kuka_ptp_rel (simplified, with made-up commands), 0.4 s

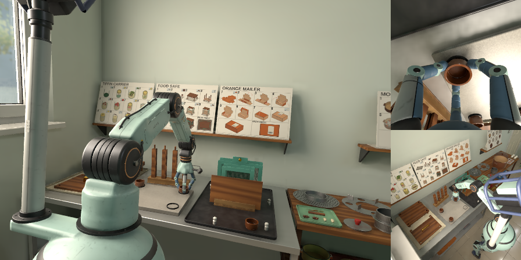R joints 1 57 70 0 48 -135, 617 -6 43, 0 0 -100, -70 71 0, 47, tips 0 -26 146, 29 17 146, -30 17 146. Torso joints 307. Base. Camera -548 -367 533, 96 26 -14, 27 -96 5

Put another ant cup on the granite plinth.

PTP_REL {A1 0.01, A2 0.01, A3 0.03, A4 0.00, A5 -0.05, A6 -0.01}
GRIP(57.9)
SET_thumb({thumb_x 0.0, thumb_y -20.4, thumb_z 4.4})
SET_index({index_x 22.9, index_y 12.0, index_z 6.1})
SET_middle({middle_x -23.8, middle_y 13.2, middle_z 6.1})
